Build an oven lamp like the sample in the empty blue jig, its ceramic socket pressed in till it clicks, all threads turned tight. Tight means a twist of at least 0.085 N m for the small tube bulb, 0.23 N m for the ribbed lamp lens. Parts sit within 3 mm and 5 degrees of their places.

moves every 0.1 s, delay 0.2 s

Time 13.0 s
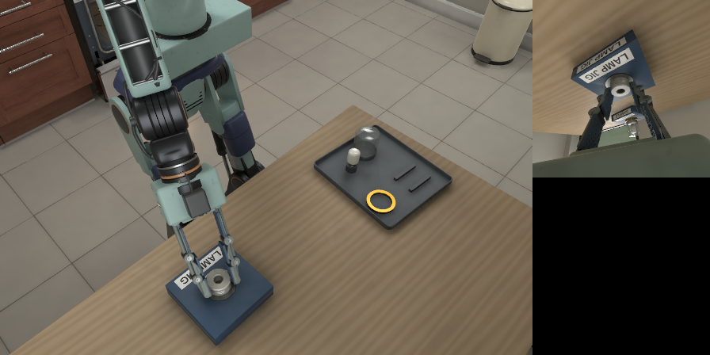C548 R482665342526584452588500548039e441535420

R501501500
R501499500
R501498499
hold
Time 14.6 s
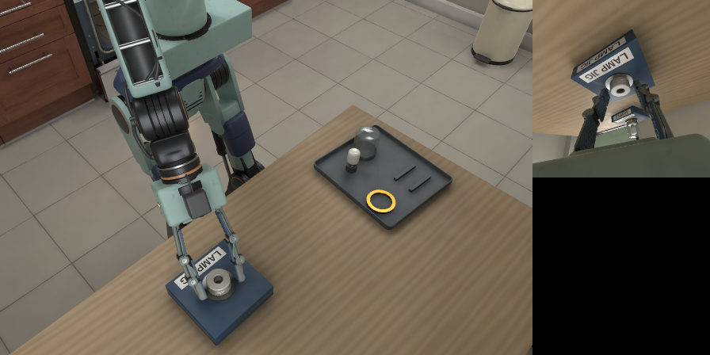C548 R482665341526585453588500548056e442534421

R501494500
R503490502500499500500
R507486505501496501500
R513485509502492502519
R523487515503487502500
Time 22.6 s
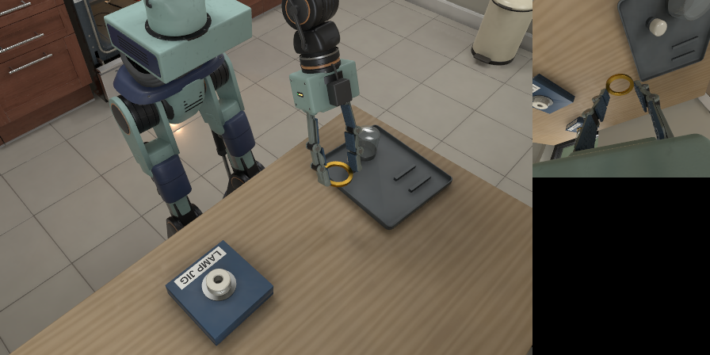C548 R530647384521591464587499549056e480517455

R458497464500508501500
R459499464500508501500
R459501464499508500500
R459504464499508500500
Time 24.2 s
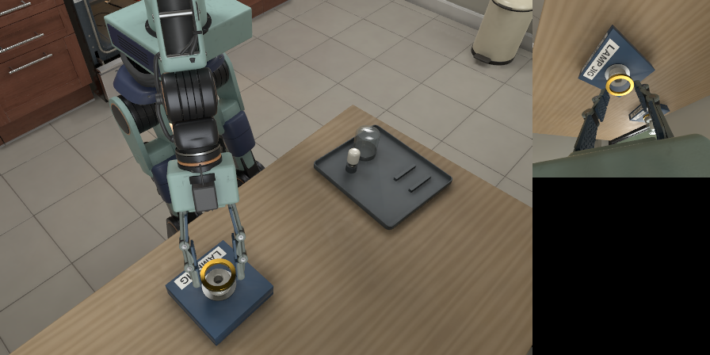C548 R482658341509590458598499519056e463529427

hold
R500501500
R500502500501500500500
R499505500
R499508500500500501500
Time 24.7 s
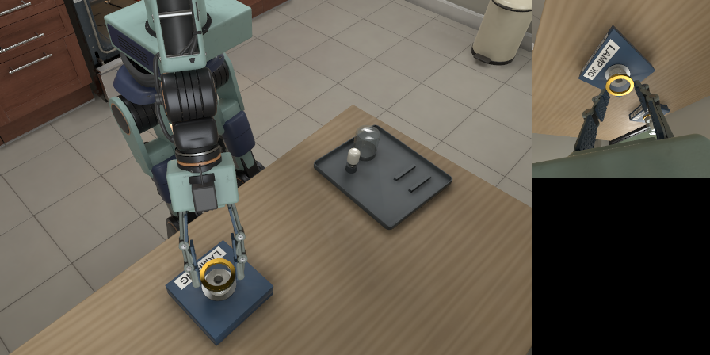C548 R482658341509590458598499519056e463529427

R500510500500500501500
R500511501
R499511500
R500509500
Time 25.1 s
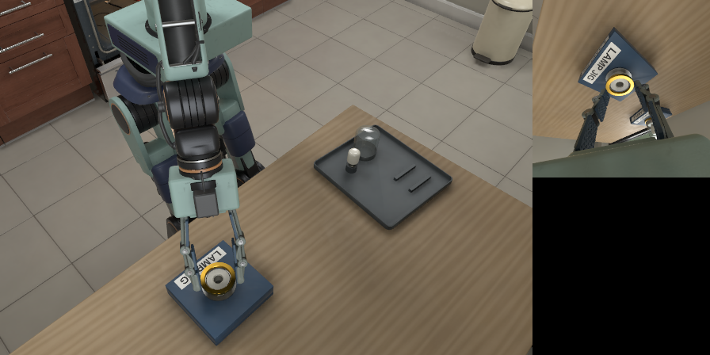C548 R482662341508591459598500519056e464531425

R500506500
R500504501
hold
hold
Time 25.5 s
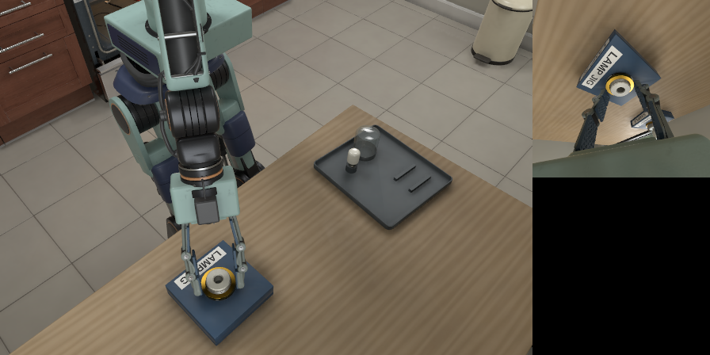C548 R482665341508591459598500519056e464532423

hold
R500500499500500500517
hold
R500500500
hold
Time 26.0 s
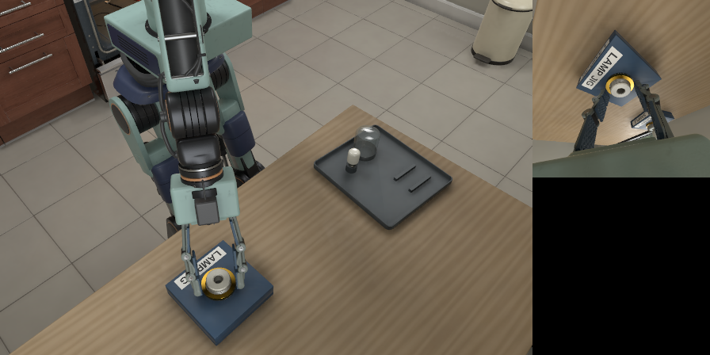C548 R482666341508591459598500519059e464533423

hold
hold
R500498500
R500494500
R503489503500498501500
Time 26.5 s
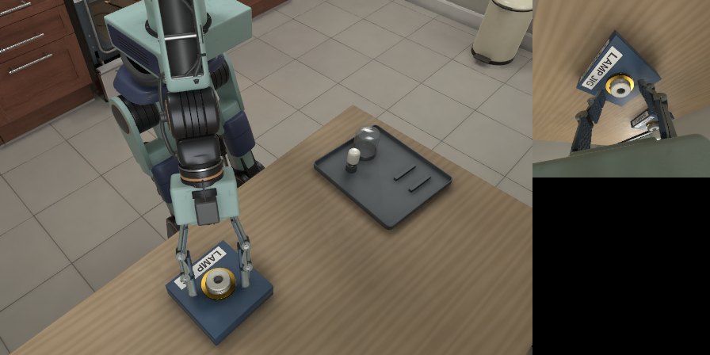C548 R482665341508591459598500519073e464533423

R507485508499494501500
R515483516497489502500
R522484524495483504500
R531487531494477506500
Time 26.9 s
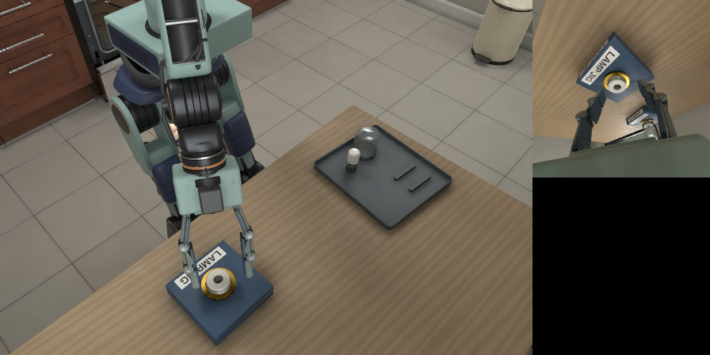C548 R485659345510590458596502528073e464528428

R534491536493473507500
R537493539493471508470
R537495540493472509500
R538496540494471509500
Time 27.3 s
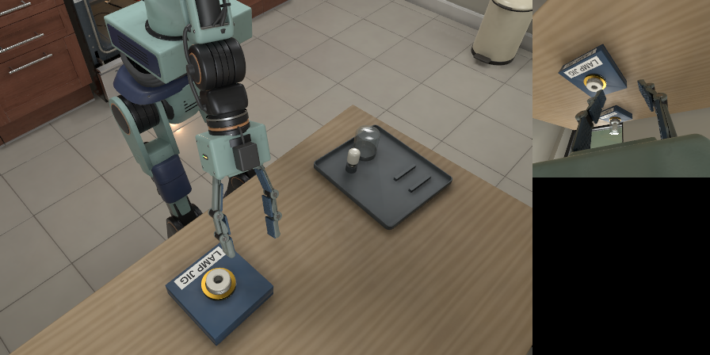C548 R497655358517587454581514557073e466523436

R538497540495471509500
R537497540496471509500
R538498540496472508500
R536498538497473509500
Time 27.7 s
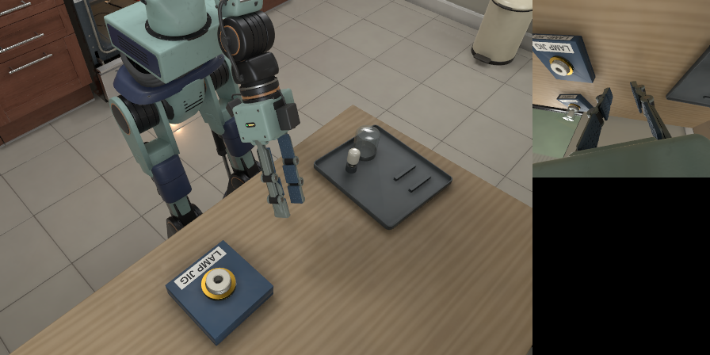C548 R513653375525586455547530583043e474519447

R534500537499474511500
R532501534502475513500
R529501532506477515500
R526502530509479517500
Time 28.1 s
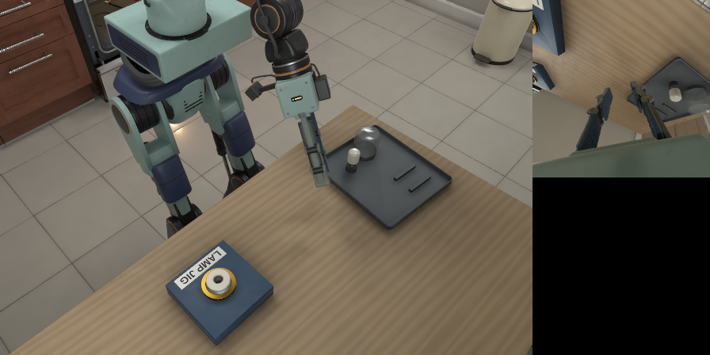C548 R528653392529588463506537593043e479517455

R525502528511479517500
R524503528512480515500
R523504527513481514500
R519506523512483511500
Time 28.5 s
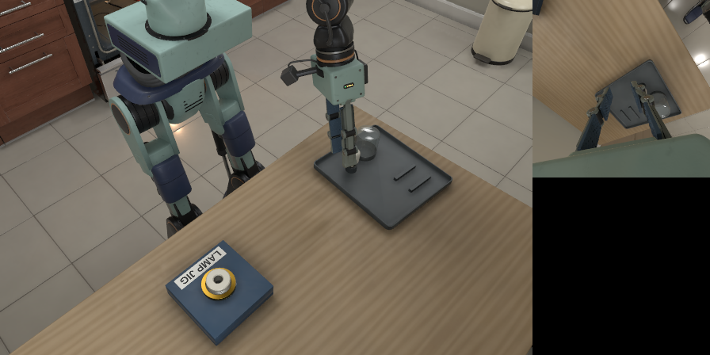C548 R540653406512598485464519591043e479521446

R514508516509487508500
R508509510506493504500
R504507505503497502500
R501505501
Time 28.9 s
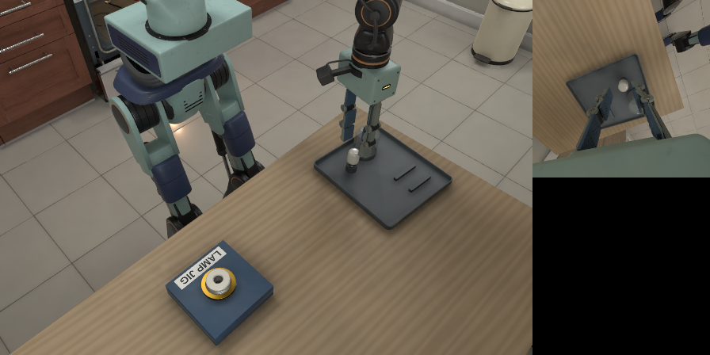C548 R546656414501600499446501584043e484527439

hold
hold
hold
hold
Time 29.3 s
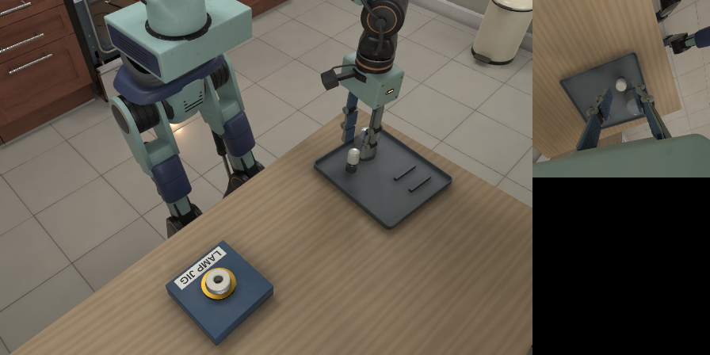C548 R547658414500600500445499583043e486529437

hold
R500503500
R499506500
R499511500
R499514500
R500516500
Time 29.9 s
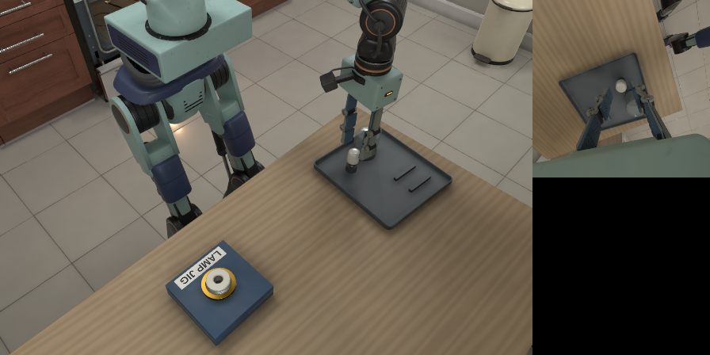C548 R547659414500600500445500583043e486529437

R500514500
R500510500
R499506500
R500503500
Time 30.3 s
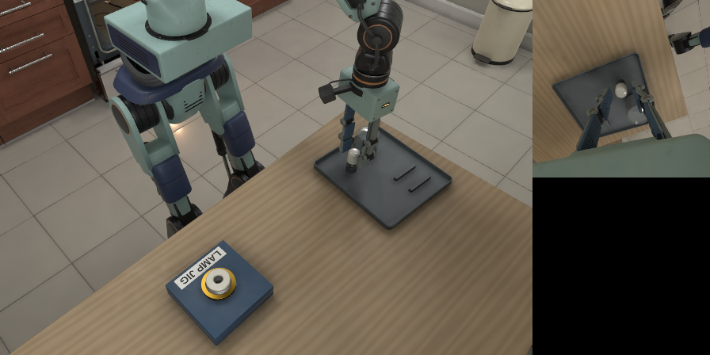C548 R547666414500600500445499583043e489532435

hold
hold
R500500500500500499477
hold
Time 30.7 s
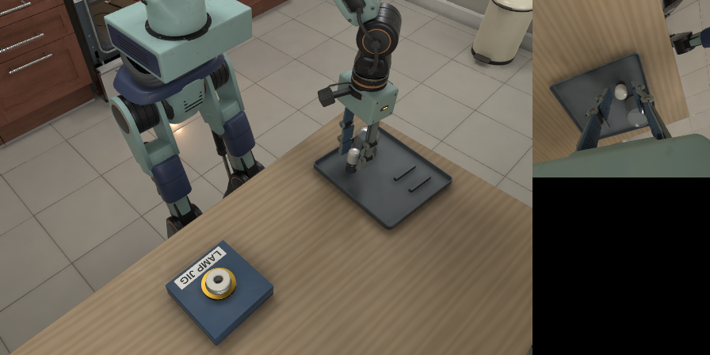C548 R547667414500600500445500583043e489533434

hold
hold
hold
hold
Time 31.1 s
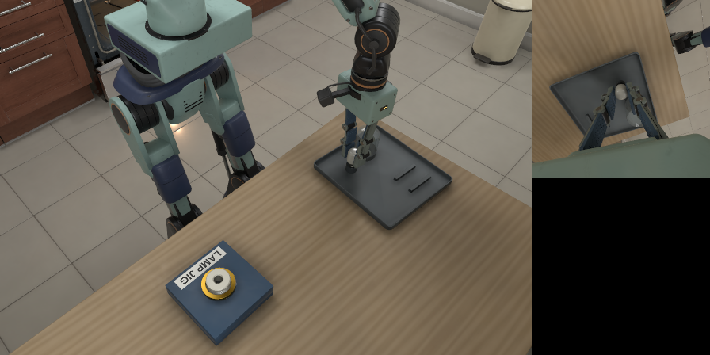C548 R547667414501600500445500583024e489533434

R500500500500500500494
hold
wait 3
R500495500
R500490500
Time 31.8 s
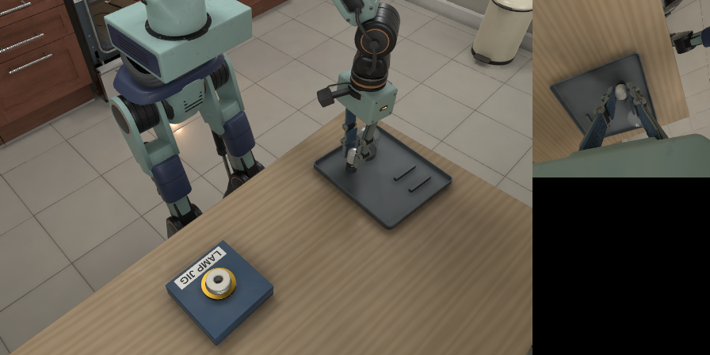C548 R547667414501600500445500583024e489533434

R500482500
R499477499500499500500
R495473494500497501500
R489474488500494501500
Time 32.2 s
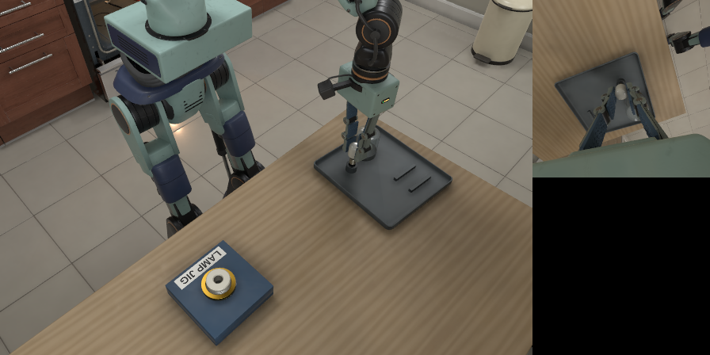C548 R547661414501600500445500583024e487531436

R481479479500489500500
R474485471500485500500
R468491465500482500500
R466494462500480500500
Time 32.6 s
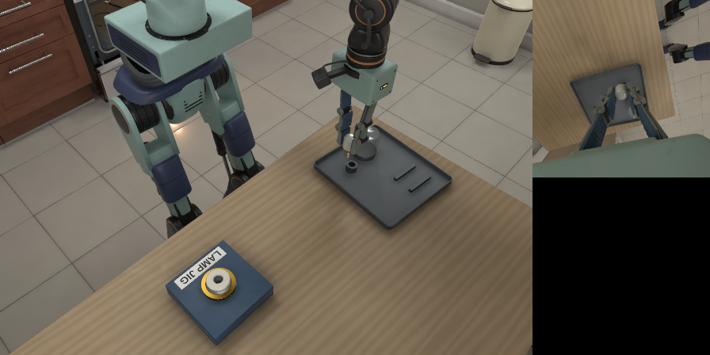C548 R539650406500600500432500574024e477525436

R464495461500479500500
R464496461500479501500
R464497461500479501500
R464498460500479500500
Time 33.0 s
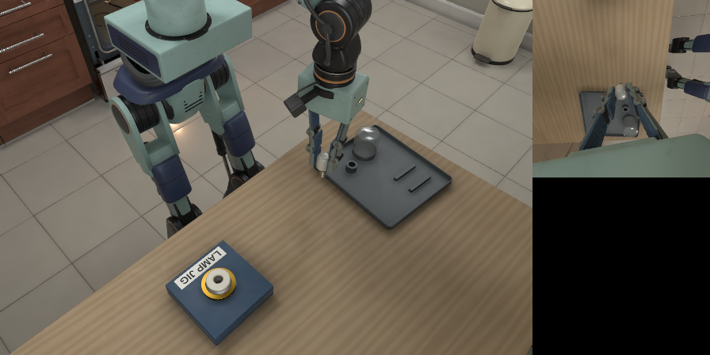C548 R524648389500600500413500550024e466526431

R465498461500480500500
R464499461499480500500
R464499461499479500500
R464499460500479500500
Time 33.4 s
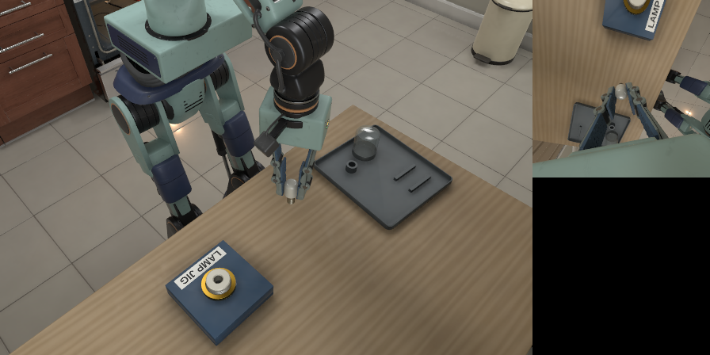C548 R508647372500600500402500521024e455530424

R464501461500479501500
R465502461499479500500
R466504463499480500500
R469505467499482500500
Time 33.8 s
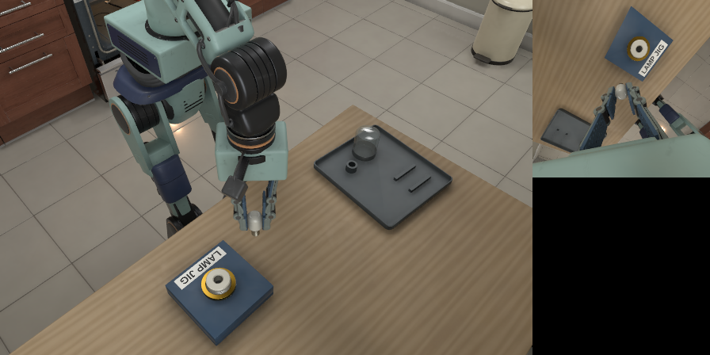C548 R493647354500600501401500489024e446538417

R477507474500486501500
R484508482500490501500
R491508490499495500500
R497506496
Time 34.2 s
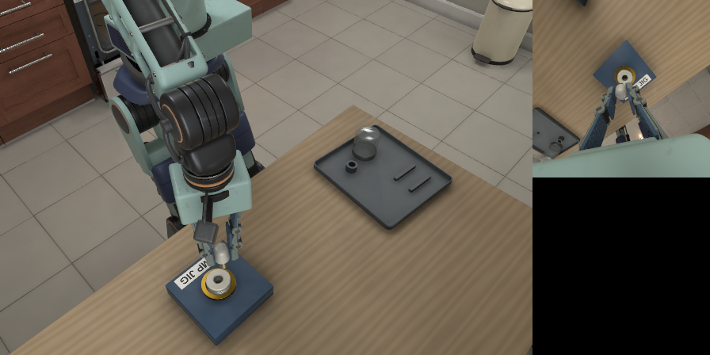C548 R483649343500600501405500470024e441544412

R500503500
hold
hold
R500500500
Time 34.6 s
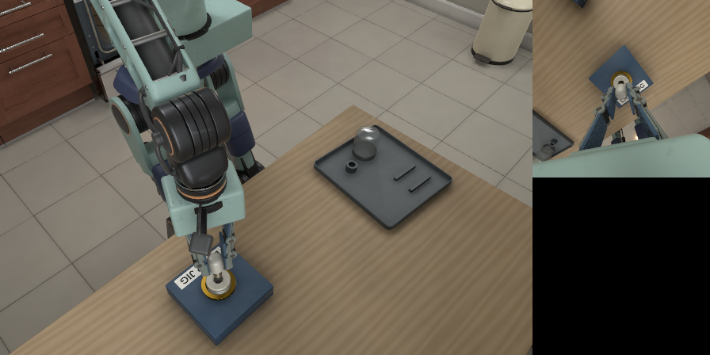C548 R482652341500600500406500467024e440546411

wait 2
R500502500e497503499
R500504500
R499507500
R499508500
R500509500
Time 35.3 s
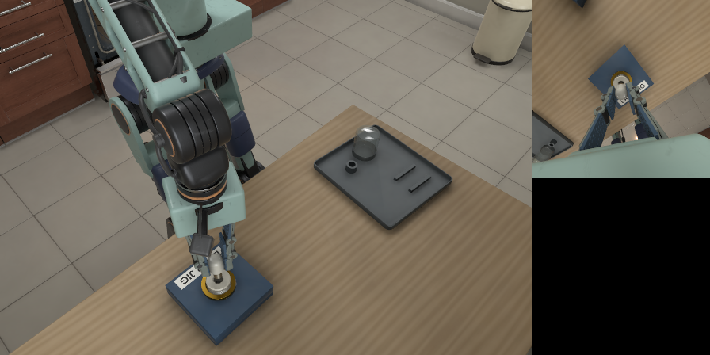C548 R481653341500600500406500467024e439548410

R500508500
R500505500
R500503500
hold
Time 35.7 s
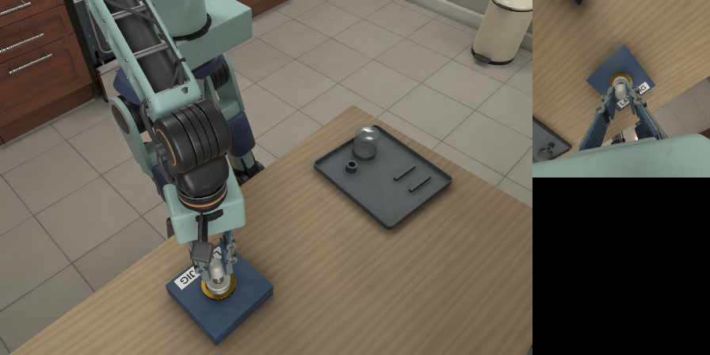C548 R481656341500600500406500467024e439549409

hold
R499501500500511500500
R499501500500525500500
R499501500500538500500
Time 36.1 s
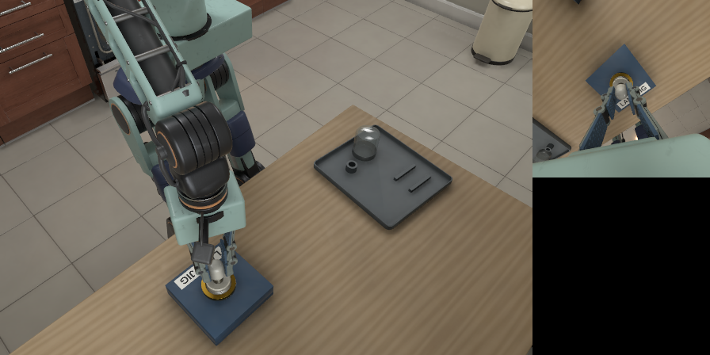C548 R481657341500600500405500469024e440549409

R499501500500547500500
R499501500500551500500
R499501500500552500500
R499500500500553500500
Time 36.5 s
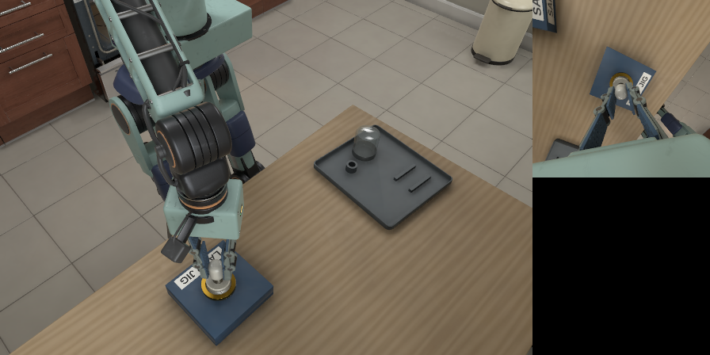C548 R481657341500600500402500519024e444547410

R499500500500553500500
R499500500500552500500
R499500500500552501500
R499500500500552501500
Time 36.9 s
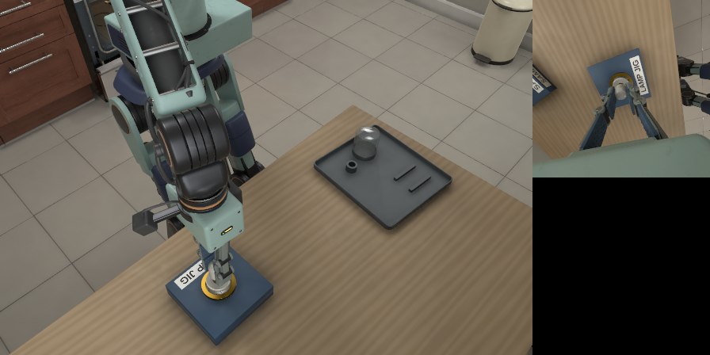C548 R482657341501600500452500588024e451544412

R499500500500552501500
R499500500500552500500
R499500500500552500500
R499500500500552501500
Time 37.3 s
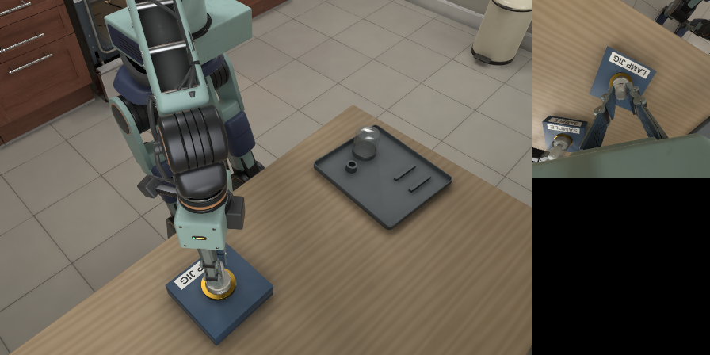C548 R482657341500600500518500598024e456543413

R499500500500553501500
R499500500500552500500e512499502
R499500500500552500500
R499500500500552500500
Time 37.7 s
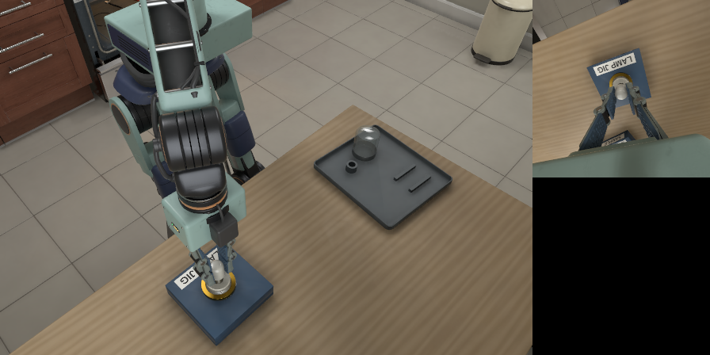C548 R482657341500600500582500557024e463542415

R499499500500552500500
R499499500500552500500
R499499500500552500500
R499499500500553500500
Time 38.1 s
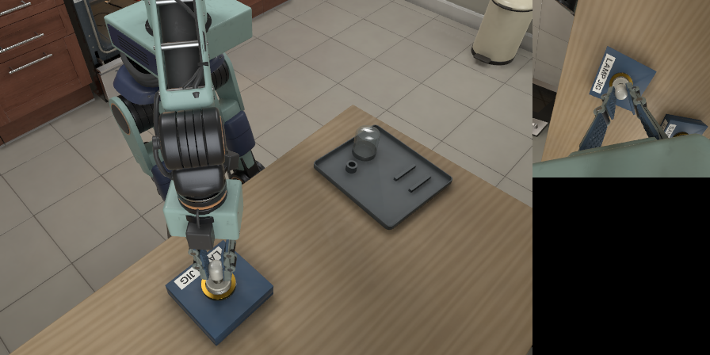C548 R481657341500600500598500483024e469542416

R499499500500552500500
R499499500500552500500
R499499500500552500500
R499499500500552500500
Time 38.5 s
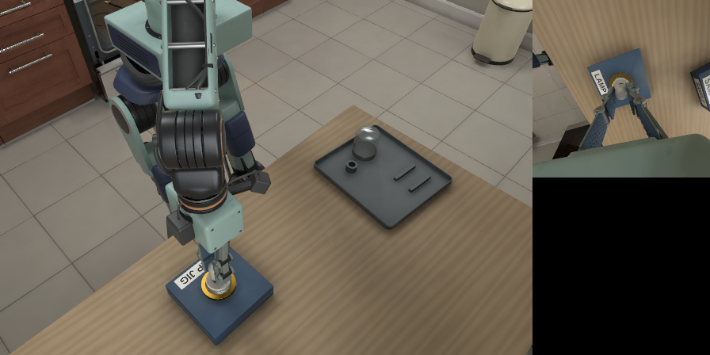C548 R481657341500600500550500413024e477543417

R499499500500552501500
R499499500500552501500
R499499499500552501500
R499499499500552500500
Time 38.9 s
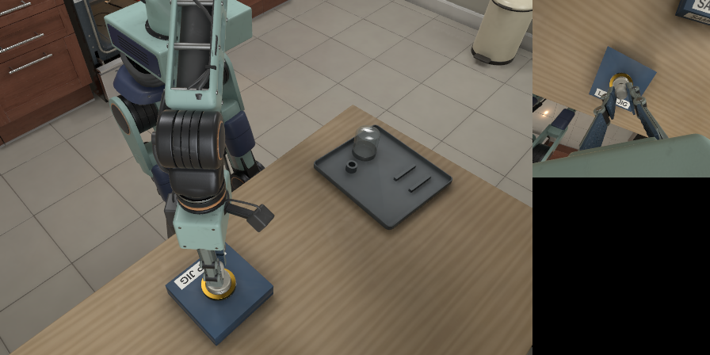C548 R481658342501600500474500403024e483545418

R499499499500552500500
R499498499500551501500
R499498499500550501500
R499498499500541500500
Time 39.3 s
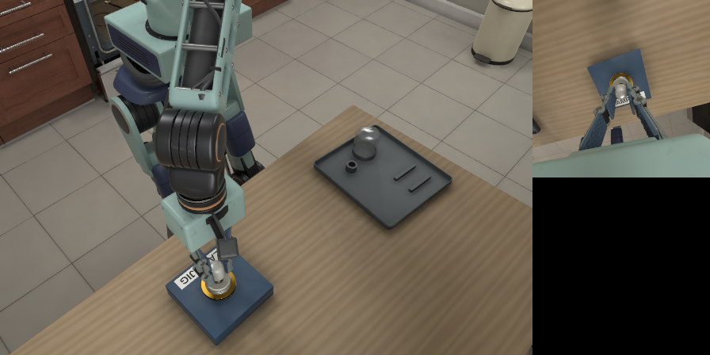C548 R481658342501600500414501450024e490548419

R499498499499529500500
R499498499499514501500
R499498499500505500500
hold
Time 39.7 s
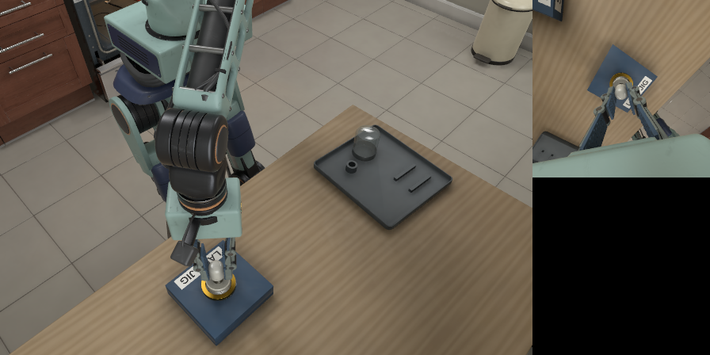C548 R482658342500600500400500498024e493550420

hold
R500500500500500500500
hold
hold
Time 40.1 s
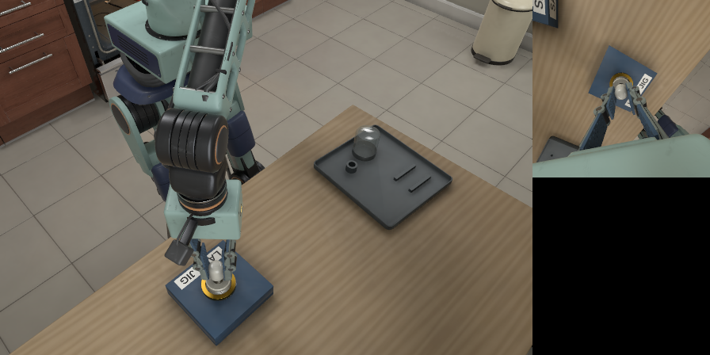C548 R482658342500600501400500504024e493551420

hold
R500500500500500500500
hold
hold
hold
R500500500500500500515
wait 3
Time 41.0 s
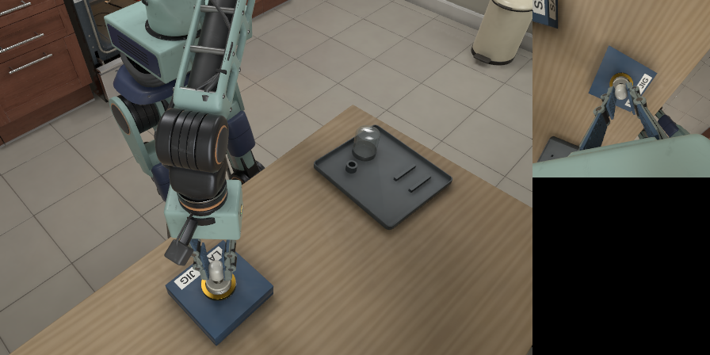C548 R481658342500600501400500504032e493551420

hold
R500500500500485500500
R499499499499463501500
R499498499499451500500
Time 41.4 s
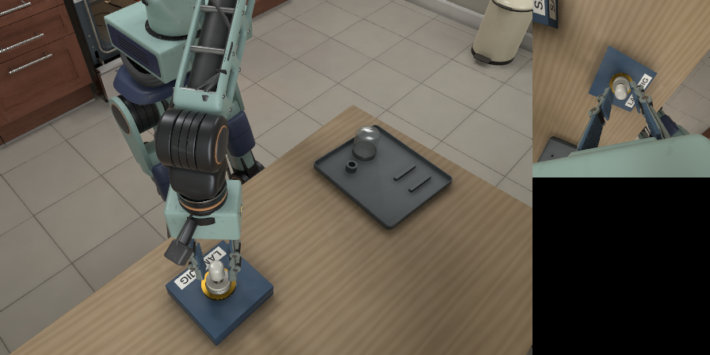C548 R482658342500600501400500501039e493550420

R500499500500449500500
R500500500500448500500
R500500499500447500500
R499499500500447500500
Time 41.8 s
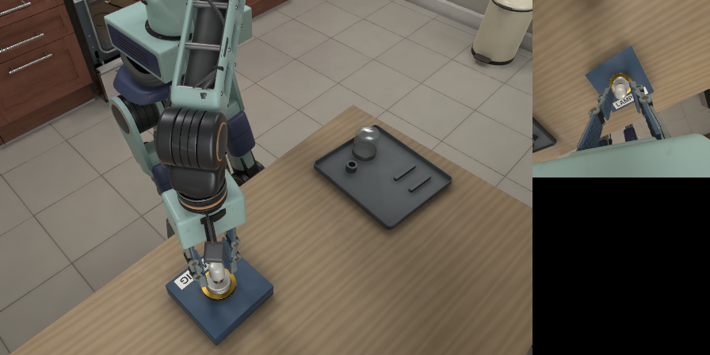C548 R481658342500600500424500435039e487547419

R500500500500448500500
R501500500500448500500
R500500500500447500500
R500500500500447500500
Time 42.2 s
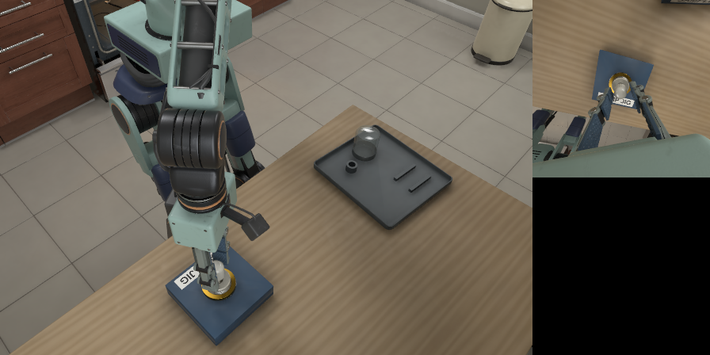C548 R481657341500600500492500400039e481544418

R500500500500448500500
R500500500500448500500
R500500500500448500500
R500500501500448501500
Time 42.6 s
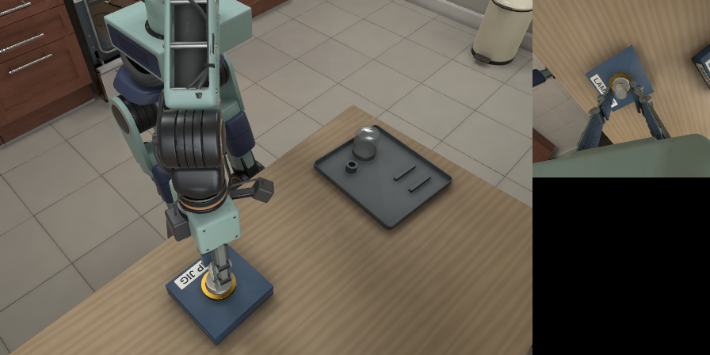C548 R481657341500600500558500419039e476543417

R500500500500448501500
R500500500501448500500
R499500500501447500500
R500500500500448500500
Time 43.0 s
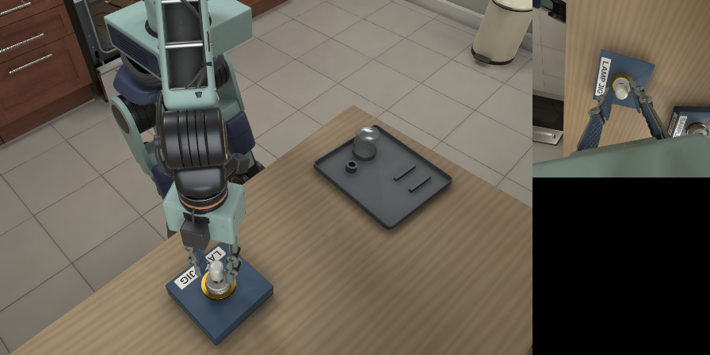C548 R481657341500600500600500493039e468542415

R501500500500448500500
R500500500500447500500
R500500500500447500500
R500500500500448500500
